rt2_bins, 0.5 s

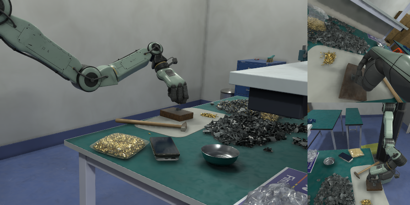R 737 270 60, 18 2 -98, 45 -89 7, 0, tips 22 48 128, 26 64 130, 8 53 78, -14 51 69. Camera 555 -1070 370, 5 97 -22, 100 -4 4

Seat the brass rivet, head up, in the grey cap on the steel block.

0 127 136 122 129 126 128 255 128 128 128 128 128 128 128 128 128 128 128 128
